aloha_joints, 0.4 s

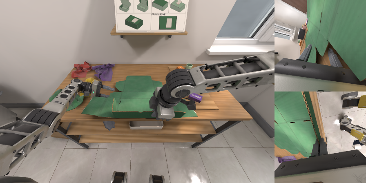R joints 97 33 -108 127 77 -65 1, 341 -54 156, 13 18 -97, -99 -7 -14, 3. L joints 41 24 -17 38 97 -89 -1, 533 207 53, 9 -92 -39, -25 36 -90, 55. Torso joints 436. Base. Head 4 47. Camera 120 6 529, 68 5 -73, 7 -100 0
[0.709, 0.427, -0.296, 0.659, 1.693, -1.546, -0.018, 0.50, 1.686, 0.585, -1.883, 2.209, 1.350, -1.139, 0.014, 0.03, 0.436, 0.000, 0.000, 0.000, 0.069, 0.820]

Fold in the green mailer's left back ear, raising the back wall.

[0.719, 0.419, -0.344, 0.741, 1.644, -1.563, 0.007, 0.17, 1.643, 0.577, -1.913, 2.190, 1.349, -1.114, 0.004, 0.00, 0.434, 0.000, 0.000, 0.000, 0.070, 0.818]
